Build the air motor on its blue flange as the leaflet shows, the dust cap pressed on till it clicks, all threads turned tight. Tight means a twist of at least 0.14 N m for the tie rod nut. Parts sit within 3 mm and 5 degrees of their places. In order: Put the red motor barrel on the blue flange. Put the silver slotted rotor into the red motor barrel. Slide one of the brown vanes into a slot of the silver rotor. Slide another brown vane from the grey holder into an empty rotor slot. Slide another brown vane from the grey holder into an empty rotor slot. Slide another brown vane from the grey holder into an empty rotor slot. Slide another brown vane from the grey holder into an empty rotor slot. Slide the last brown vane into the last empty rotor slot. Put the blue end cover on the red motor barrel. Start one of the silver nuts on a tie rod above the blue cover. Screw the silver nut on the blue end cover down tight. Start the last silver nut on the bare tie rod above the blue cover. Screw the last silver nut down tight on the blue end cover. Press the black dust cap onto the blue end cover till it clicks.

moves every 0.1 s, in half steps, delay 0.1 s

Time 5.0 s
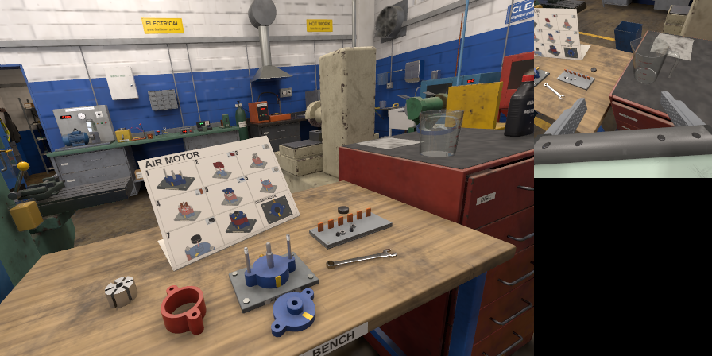C517 R668504398438553558567497574110e691471275

hold
B504500498
B514500492
B527500485
B539500479
B549501473
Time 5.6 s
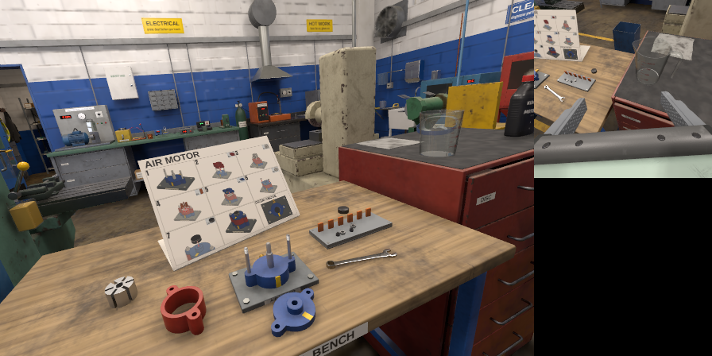C517 R662504396441553561570497571110e679471272

B557503469
B561504467
B561505466
B558507467
B553508470
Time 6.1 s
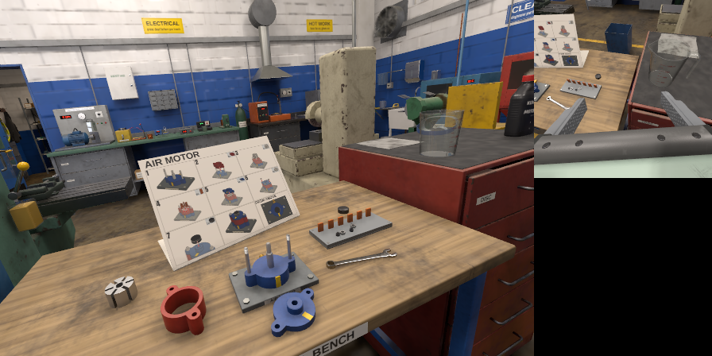C517 R639504386450553568579497561110e643471262

B544507475
B533506481
B520504488
B508502496
hold
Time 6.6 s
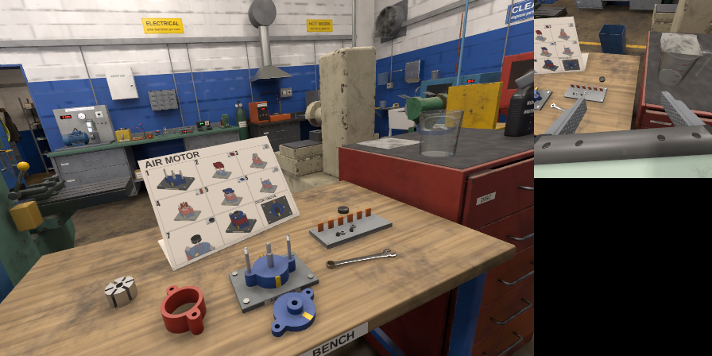C517 R631504383453553571582497557110e625471257

hold
hold
hold
hold
hold
R480508496501496502500
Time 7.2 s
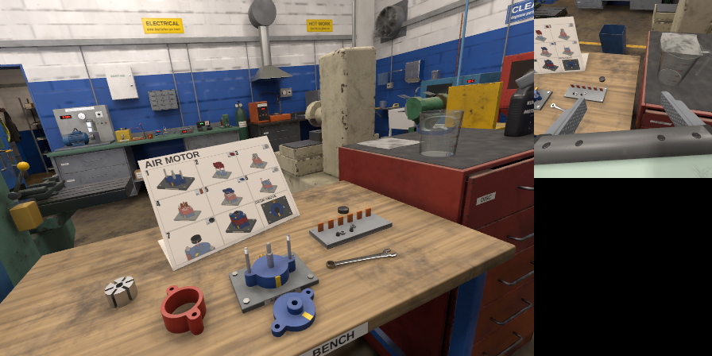C517 R632504383453553571582497557110e626471257

R456516493501492502500
R433524486501488502500
R415532481500486504500e505510478
R405536480501484506500e506510481
R399538480501482506497e515506486
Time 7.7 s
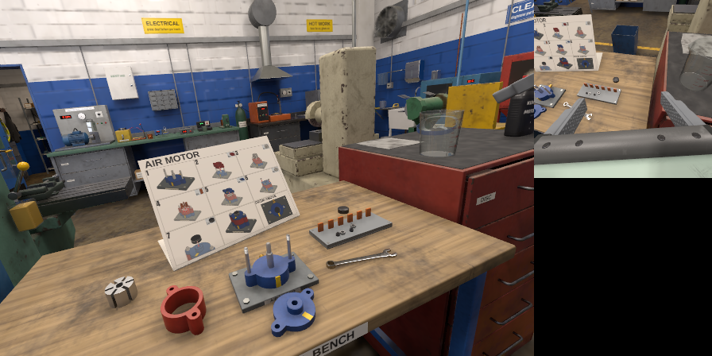C517 R609513378442550564574499567110e627473253

R399536480500482504500e521500492
R400536478500482504500e520496499
R400538478499482503500e520492508
R400540478498482501500e520488517
R400538478498482501500e518484527
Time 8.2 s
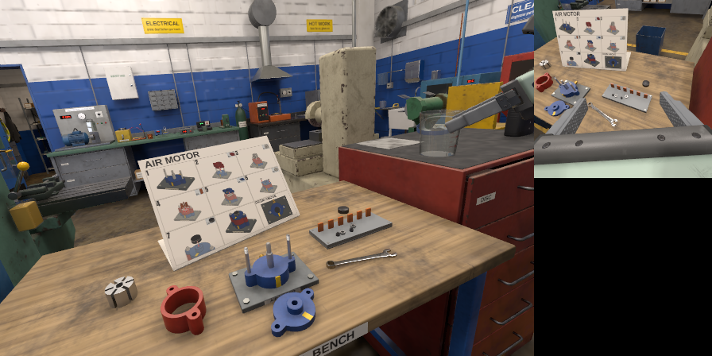C517 R584522373432550554563501578107e632471254

R401538480498484501497e516480537
R401538480498484501500e512476548
R400538478498482501496e508474558
R402538477498482501500e505474569
R401538480498482501500e498476579
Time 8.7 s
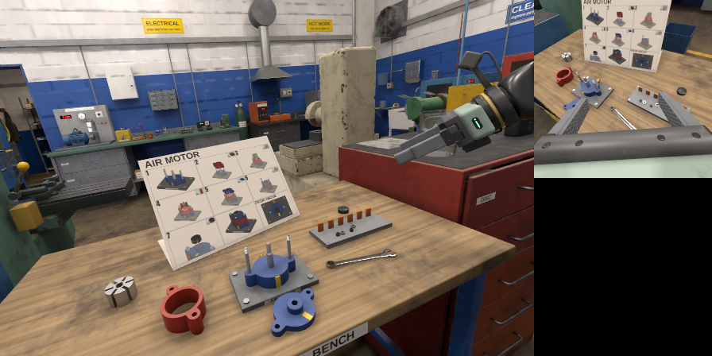C517 R554534366424550540548503587103e635465268

R401538480497484499500e495476589
R401540480496484497500e494480601
R401538480498482496497
R402538481497484495500
R402538481496484493500
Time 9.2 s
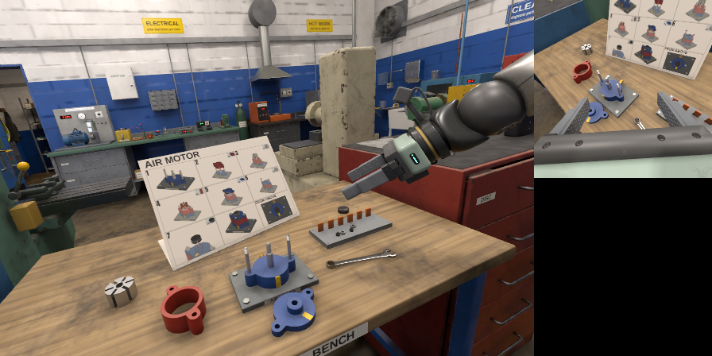C517 R529544361421554528536504593100e633460297

R402538481498484492500
R404538480498484492500
R405540480498484492497
R404542482498484492500
R404542480497486490500
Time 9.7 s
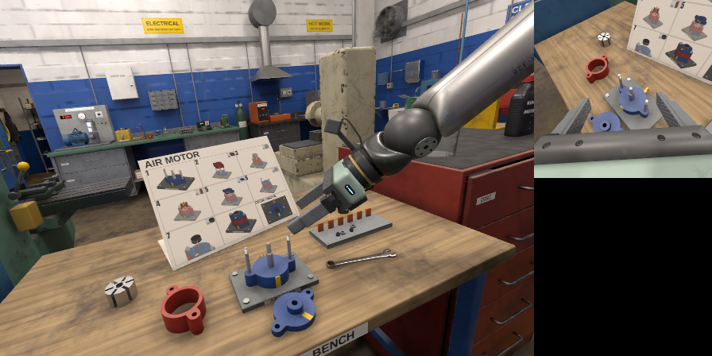C517 R500556354423562513520504598097e620467327

R404540480499486489500
R404540482501484488500
R405540484501484488500
R404540482501486488500e419570553
R404540478502486486500e416576541
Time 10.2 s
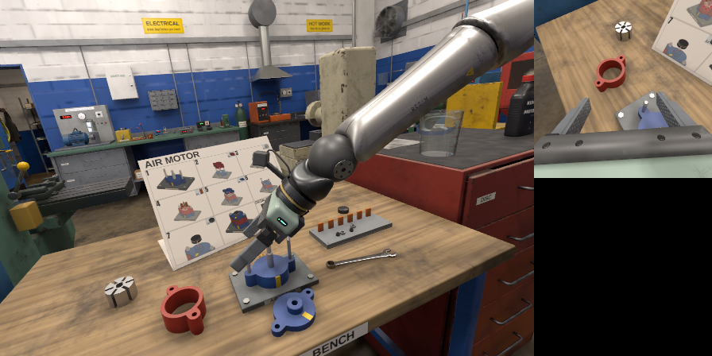C517 R476566349428570504508502600097e599484345

R406542481502486486500e417586534
R415540486501488488500
R429538486502490490500
R451532491504492494500
R473526495501496497500
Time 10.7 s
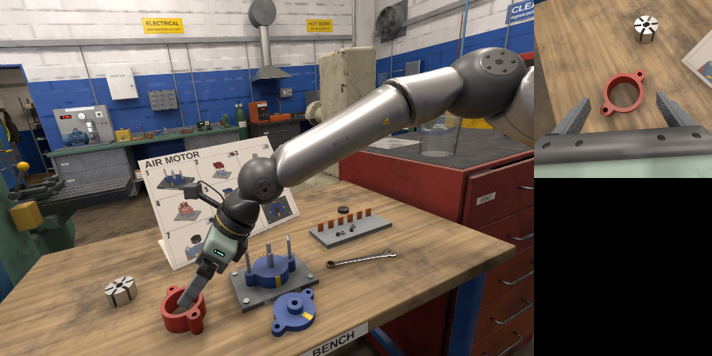C517 R455577344437578498497500600097e579505350

R489512496500498500500
R496504500
hold
hold
R498508501
R494516501
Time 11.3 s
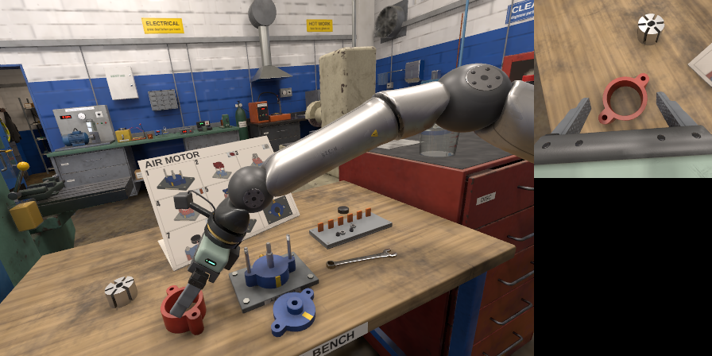C517 R454580344437578497496500600097e577507350

R487524500
R483528502
R484530503
R486526503
R489518501
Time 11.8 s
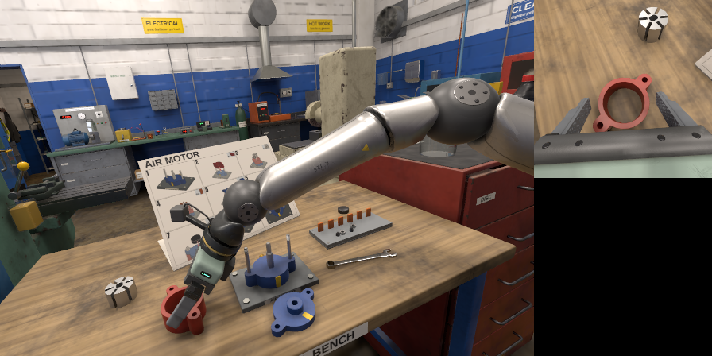C517 R450587345437578497496500600097e573513350

R493512499
hold
hold
R501500502500502500460
R501500502500502500460
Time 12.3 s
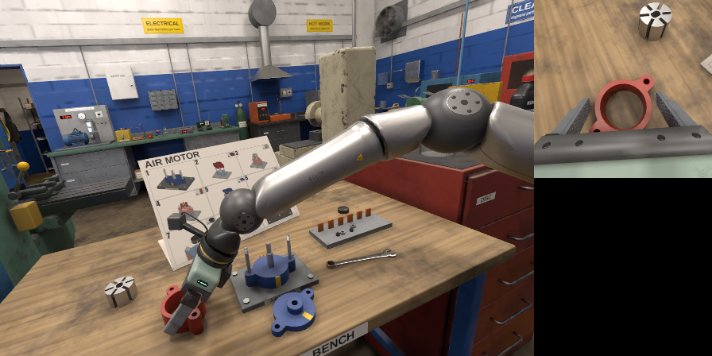C517 R449588345437578497496500600095e572514349

R500500500500500500460
R500500500500500500490
R500498500500500500490
R500490500500500500490
R503478501500502500500
R506456504501508502500
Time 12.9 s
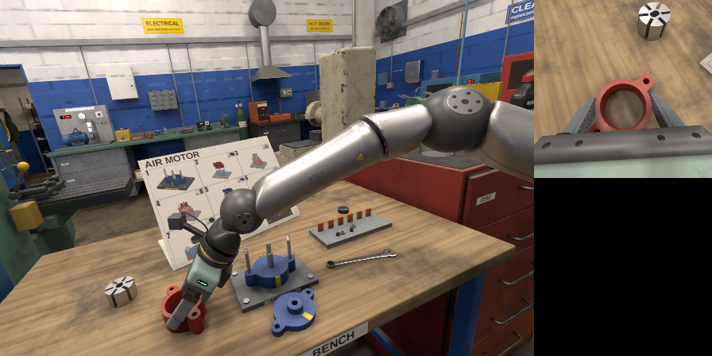C517 R449588345437578498497500600077e572514349

R511442508501516502500
R519428511500524500500
R523424511500530500500
R527424514500534500500
R528434515500536500500
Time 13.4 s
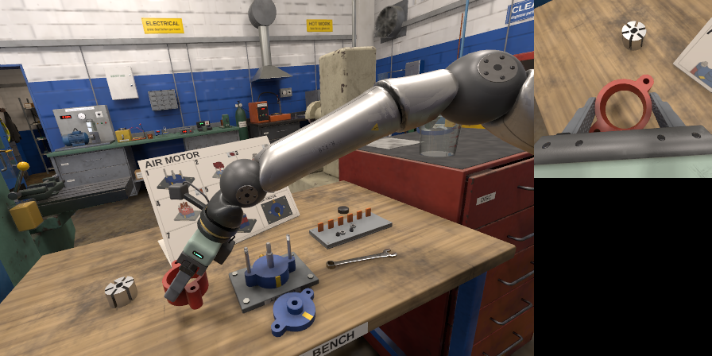C517 R453571347438578511518500598077e577498340

R526446516500536500500
R528460515501536502500
R528480517503536501500
R530490516502536499500
R529496515500538500500
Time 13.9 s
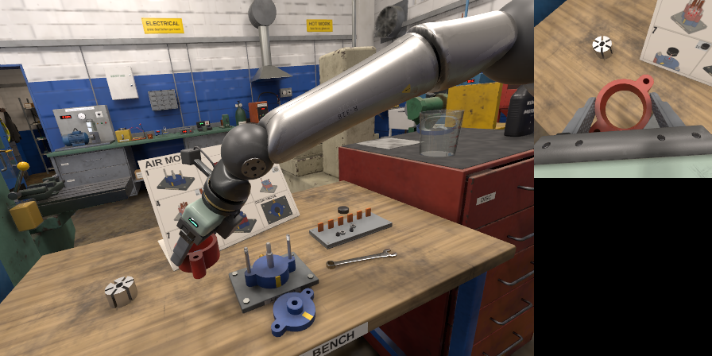C517 R461561352446578532550500586077e579489328

R529496515500538500500
R529498513500536500500
R529496515500536500500
R531496514500536500500
R530496512500536500500
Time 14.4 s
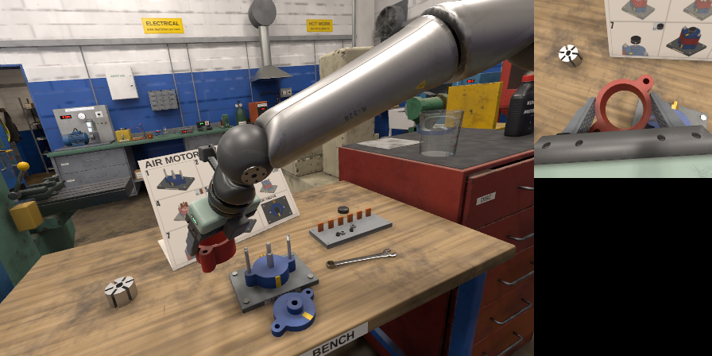C517 R469561356460578549577500563077e578487321

R531498514500536500500
R530498512500536500500
R530498512500536500500
R530496512501536502500
R530496512503536501500
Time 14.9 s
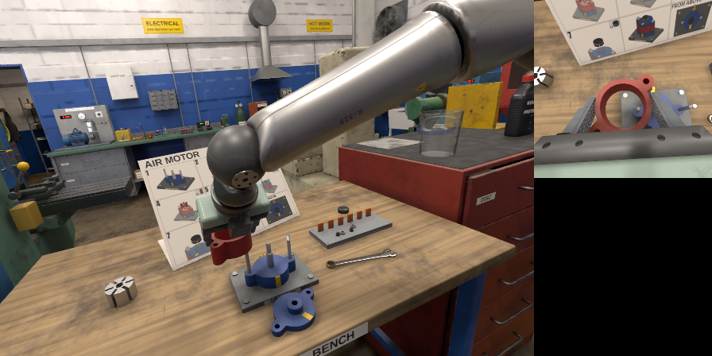C517 R477561360479578559594500533077e576489317

R532498511502536499500
R532496511500536500500
R532494511500536500500
R531490509500536500500
R529490510500536500500
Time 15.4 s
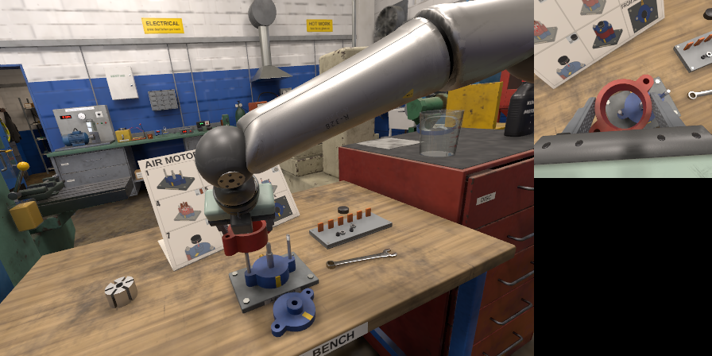C517 R487560363503578563600500495077e572492316

R531490509500534500500
R529490508500532500500
R523496506500528500500
R518506505500522500500
R510510502502512499500
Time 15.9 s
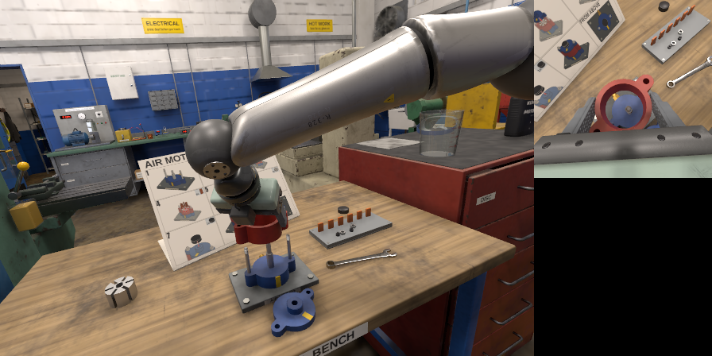C517 R493559366519578559595500469077e569495317

R504508500
R502506499
R500500500500500500500
hold
hold
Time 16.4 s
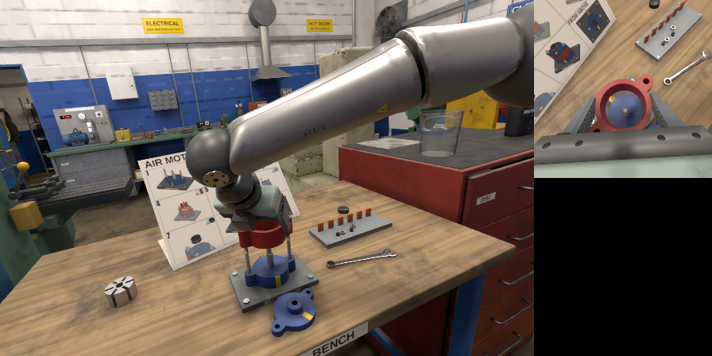C517 R494561366522578559594500465077e569496317

hold
R500500500
R500502500
R500504500
R502506499
R502508499
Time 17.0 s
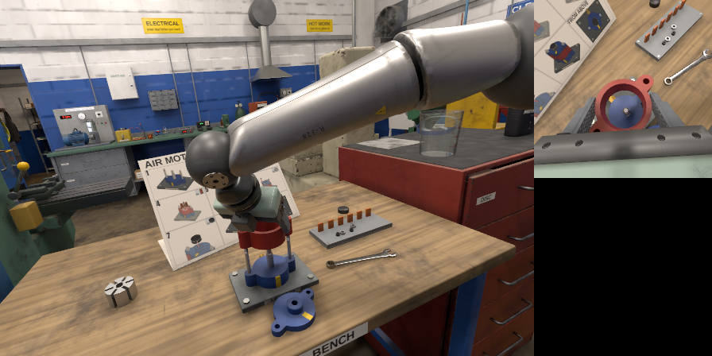C517 R494563366522578559594500465077e568496317

R499508498
R499508498
R499508498
R500506500
R500506500
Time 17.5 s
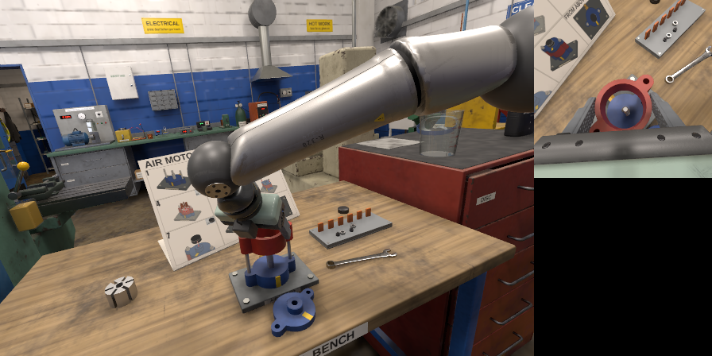C517 R494566366522578559594500465077e568497317

R502506499
R500510500
R500508500
R500508500
R501508497
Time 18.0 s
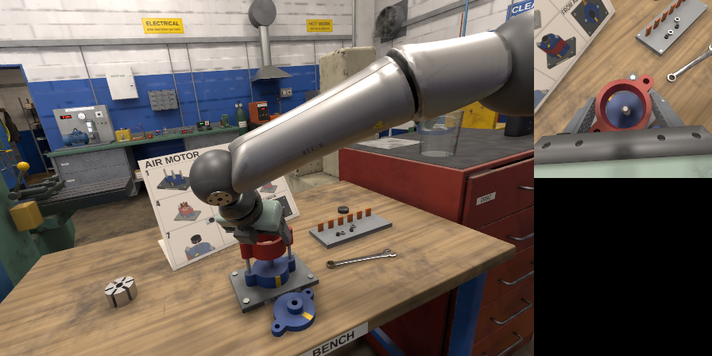C517 R494569366522578559594500465077e567498317

R501508497
R499506498
R500506500
R500508500
R500508500
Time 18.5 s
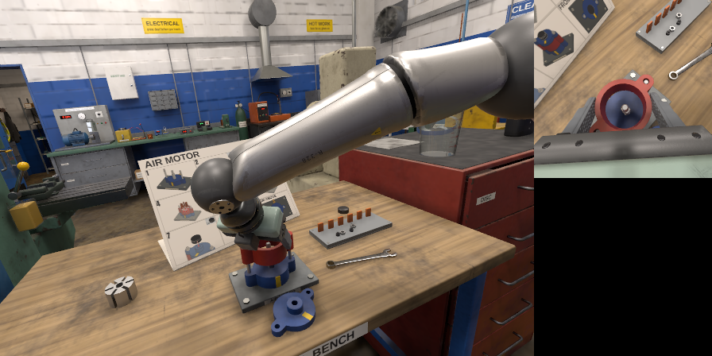C517 R494572366522578559594500465077e566499317

R500508500
R500508500
R500508500
R499508498
R499508498
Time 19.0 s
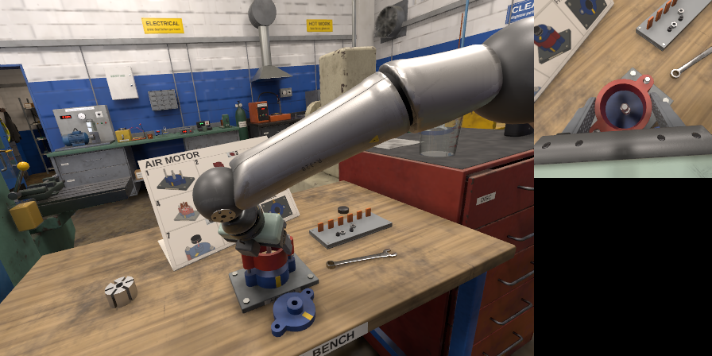C517 R494576366522578559594500465077e566500318

R500508500
R500508500
R500508500
R499506498
hold
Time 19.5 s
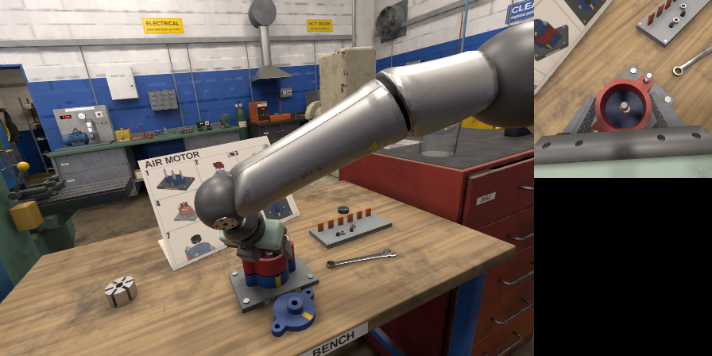C517 R494578366522578559594500465077e565501318

hold
R500498500
R500494500
hold
hold
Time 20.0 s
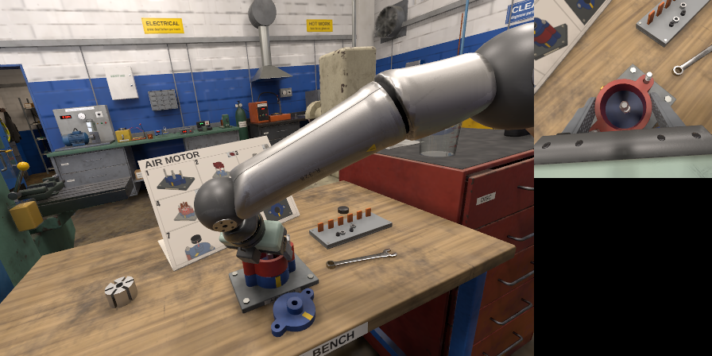C517 R494578366522578559594500465077e565501318

hold
hold
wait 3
R500500500500500500515
hold
hold
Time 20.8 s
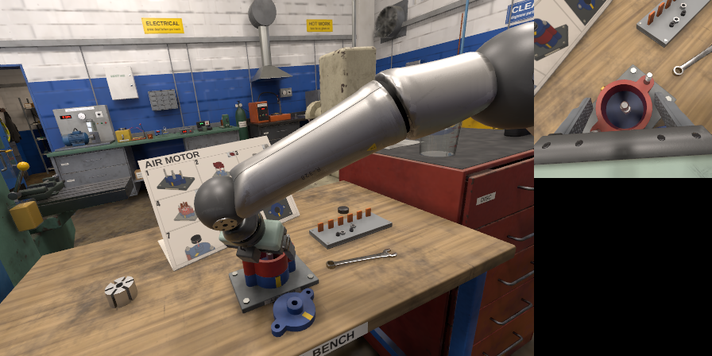C517 R494578366522578559594500465092e565501318

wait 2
R500494496
R497484490
R495470485
R491460482
R480456483504492500500
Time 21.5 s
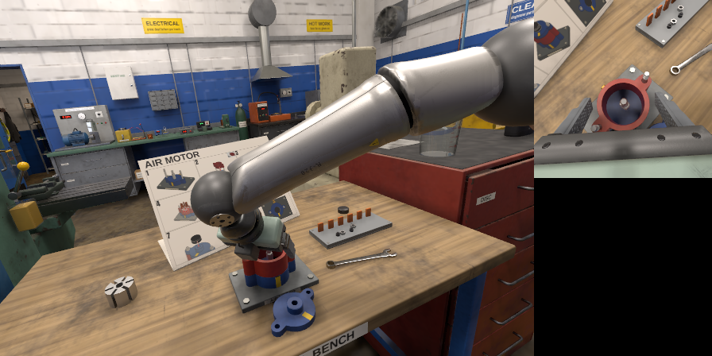C517 R493573364522578559594500465092e566500316

R467462487508482498497
R450474493513472496500
R434484501517460494500
R425488506521454497500
R420492506521450498495
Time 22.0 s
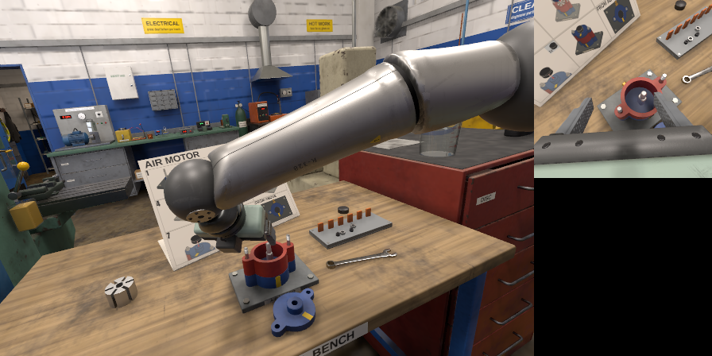C517 R480565362508570571599499490089e563502311

R416494506522448500500
R415496504521448503500
R413496500521448506500
R413496500519446506495
R413498500515446508500
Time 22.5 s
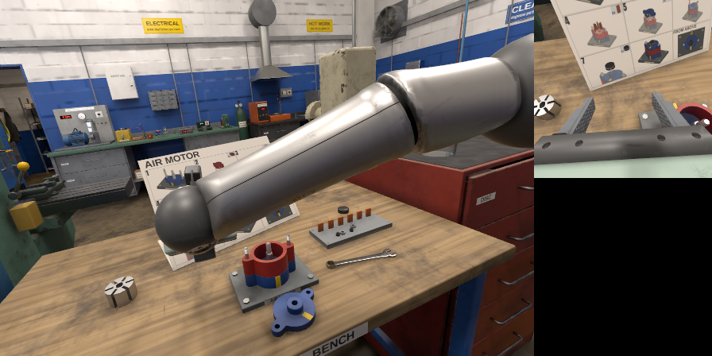C517 R457564362470554578593498537079e561505310

R414498498514446511500
R413500496512444512500
R413502496510444511497
R413514496506444513500
R413530491505444515500
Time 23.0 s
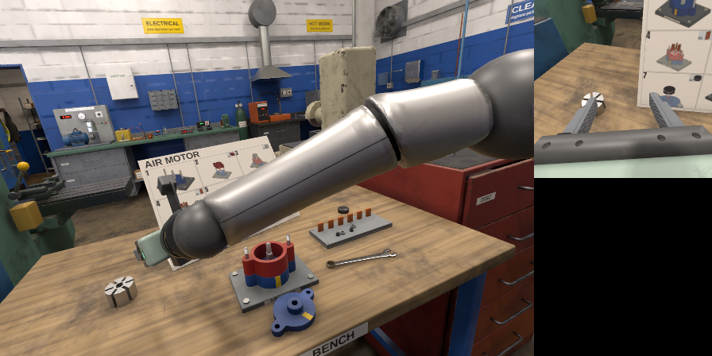C517 R431564361426540554559499581076e558511314

R426548490505450511500e476568541
R439556490503458505500e485578570
R456546497499470507500e492576575
R471536501499480507500
R484522499500488504500
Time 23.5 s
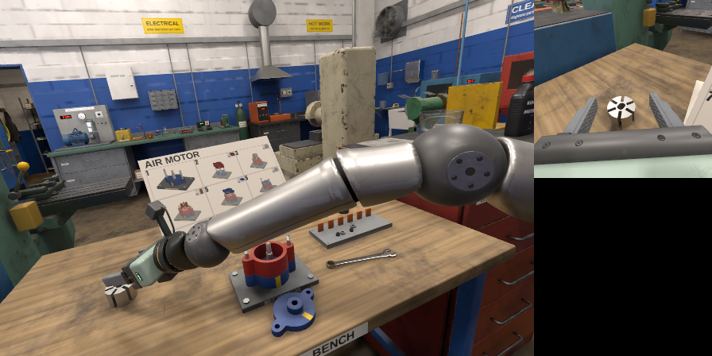C517 R417576359410533528530500596076e554529328

R493510504
hold
hold
hold
R496506500
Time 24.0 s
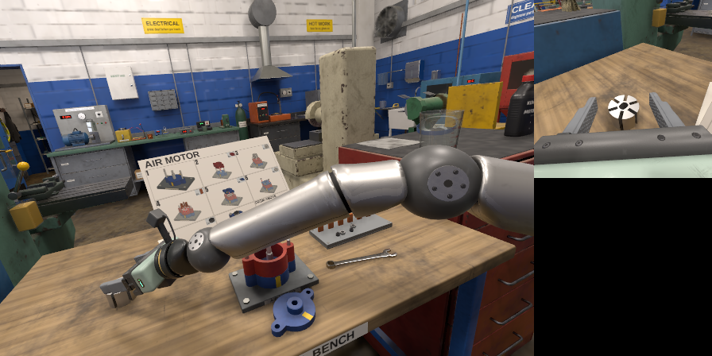C517 R415578359409532525526500597076e554532330

R492512502
R487520502
R487524504499500498500
R485524505
R486520503
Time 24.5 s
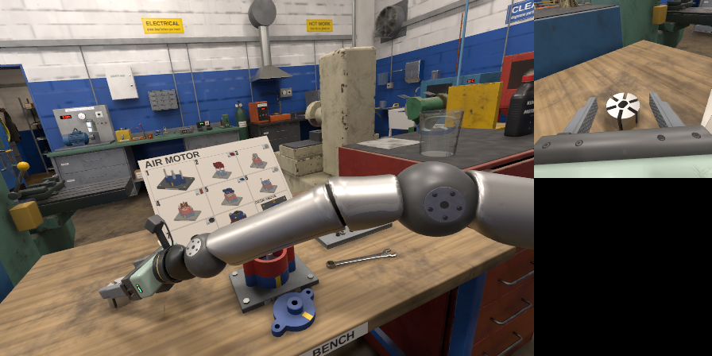C517 R412582360409533525526500597076e551540326

R490514503
R493508499
hold
hold
R500500500
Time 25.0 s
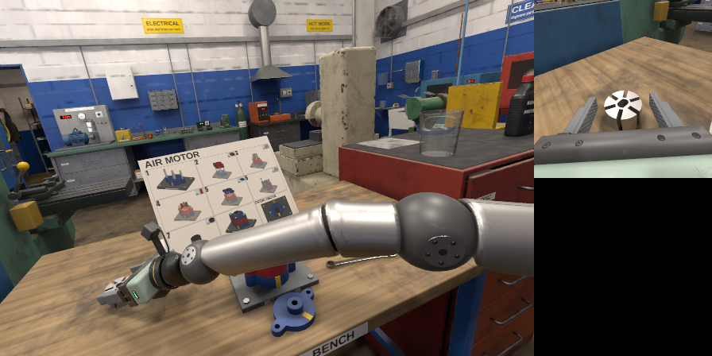C517 R410585360409533525526500597076e549546323

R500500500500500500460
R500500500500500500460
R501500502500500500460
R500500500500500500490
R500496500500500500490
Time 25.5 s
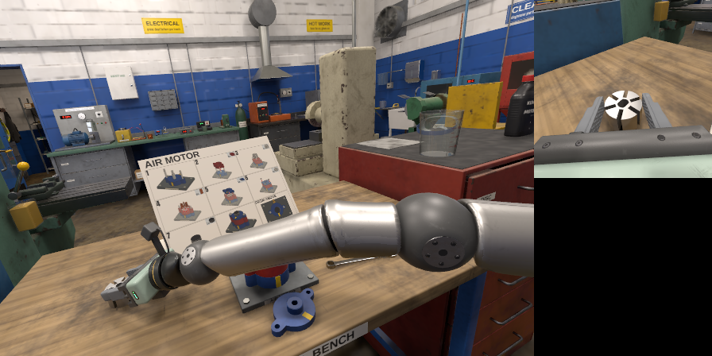C517 R410585360409533524526500597055e549546323

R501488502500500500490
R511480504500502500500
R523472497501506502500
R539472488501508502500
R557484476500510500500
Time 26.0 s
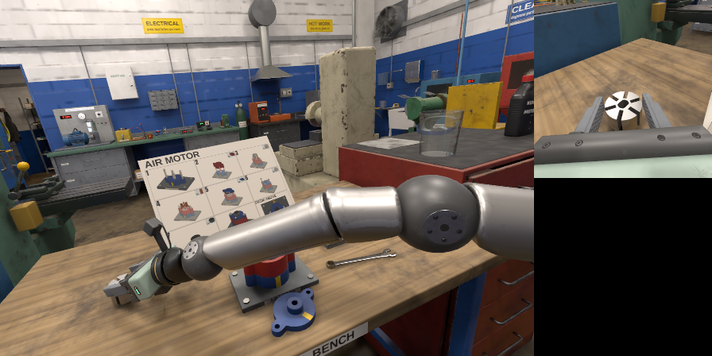C517 R414581360409532528529500596056e553533328

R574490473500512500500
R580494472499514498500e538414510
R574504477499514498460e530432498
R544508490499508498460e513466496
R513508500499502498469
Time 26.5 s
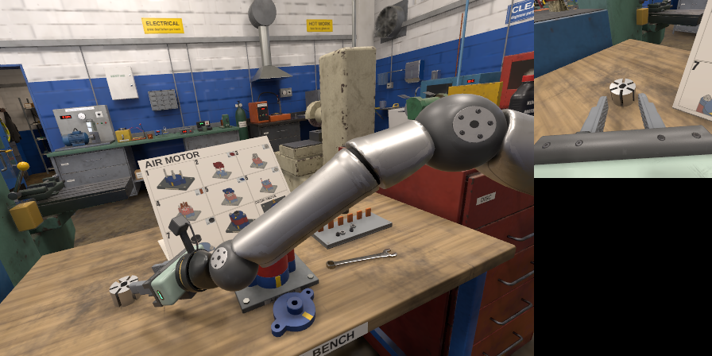C517 R433579353413532537539500592016e562514332

hold
hold
R487498504500500500519
R470496510500500500540
R451496518500500500540
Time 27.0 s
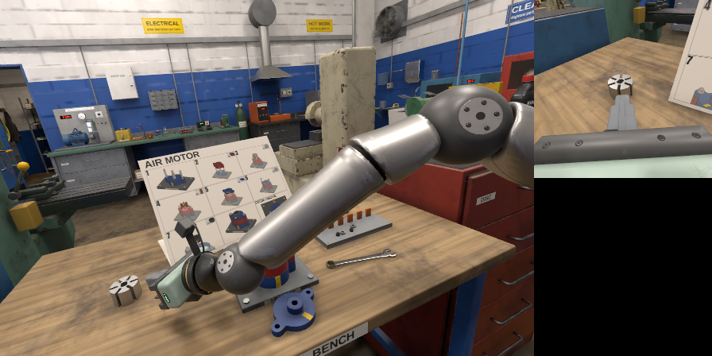C517 R431579354413533538540500592025e560516331

R442496522500500500535
R443500519
R452504515
R469508509
R485510505
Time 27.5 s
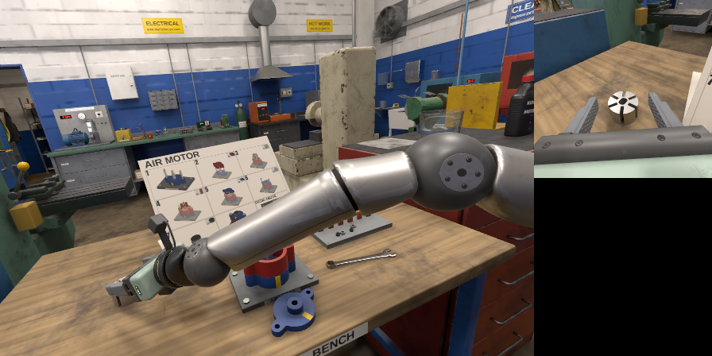C517 R417579359413533537540500592074e553531325

R495506503
R498502501500500500503
hold
R500500500
hold
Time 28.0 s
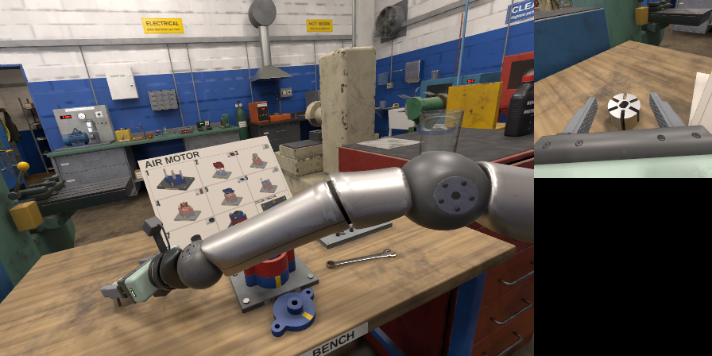C517 R416580359413533538540500592077e552533325

hold
R495508503
R487518506
R483526506
R482526509
R484522508
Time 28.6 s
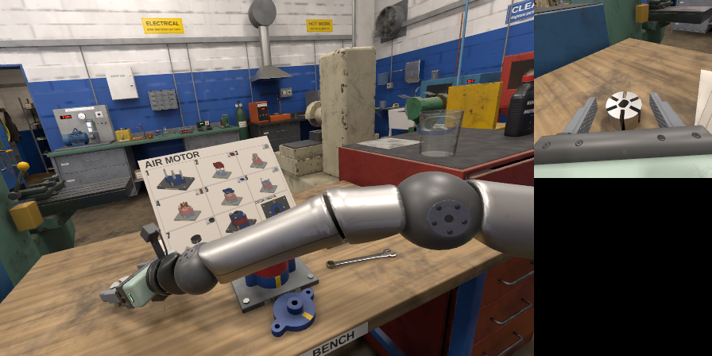C517 R413585361413533538540500592077e550542324

R487516504
R494506501
hold
hold
R500500500500500500460
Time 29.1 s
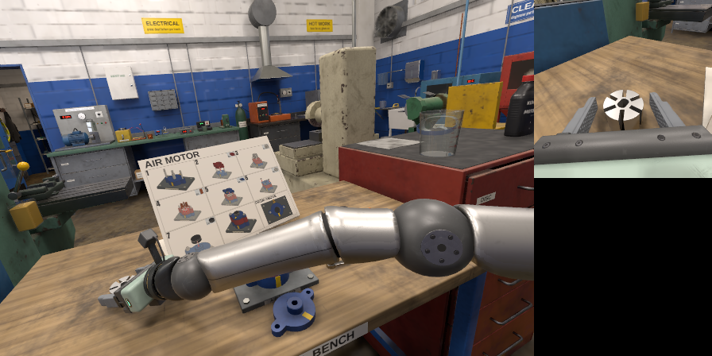C517 R411587361413533538540500592077e549548323

R500500500498500501460
R500500500498500501460
R500500500500500500490
R500500500500500500490
R500492500500500500490
R504484498
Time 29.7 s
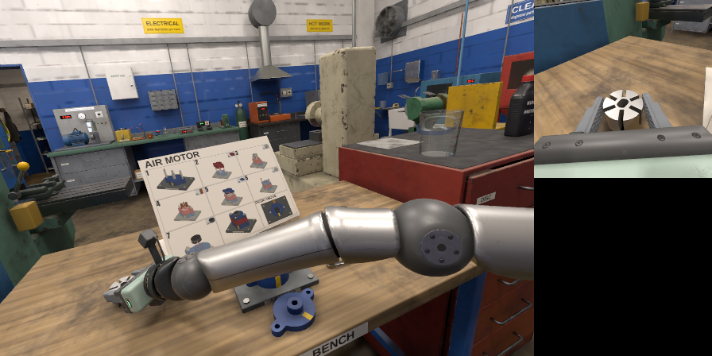C517 R411587361413533537540500592055e549548323

R513474496501504502500
R528470493501508502500
R548476485500512500500
R566482481500516500500
R577488476498518501500
